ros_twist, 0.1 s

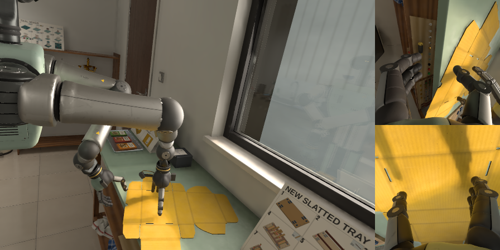R 547 -69 36, 0 0 -100, 34 94 0, 126, tips 0 -76 145, 23 74 147, 0 74 147, -23 74 147. L 395 50 15, 58 -1 -81, 81 0 58, 65, tips 0 43 145, 23 -40 147, 0 -40 147, -23 -41 147. Base. Camera 145 -817 669, 52 80 -31, 85 -50 15

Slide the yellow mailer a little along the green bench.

right_twist: {linear: {x: 0.001, y: -0.001, z: -0.054}, angular: {x: 0.00, y: 0.00, z: 0.00}}
right_gripper: {position: 0.126}
right_thumb: {thumb_x: 0.000, thumb_y: 0.000, thumb_z: 0.000}
right_index: {index_x: 0.000, index_y: 0.000, index_z: 0.000}
right_middle: {middle_x: 0.000, middle_y: 0.000, middle_z: 0.000}
right_ring: {ring_x: 0.000, ring_y: 0.000, ring_z: 0.000}
left_twist: {linear: {x: 0.000, y: 0.000, z: 0.000}, angular: {x: 0.00, y: 0.00, z: 0.00}}
left_gripper: {position: 0.066}
left_thumb: {thumb_x: 0.000, thumb_y: 0.000, thumb_z: 0.000}
left_index: {index_x: 0.000, index_y: 0.000, index_z: 0.000}
left_middle: {middle_x: 0.000, middle_y: 0.000, middle_z: 0.000}
left_ring: {ring_x: 0.000, ring_y: 0.000, ring_z: 0.000}
cmd_vel: {linear: {x: 0.000, y: 0.000}, angular: {z: 0.00}}
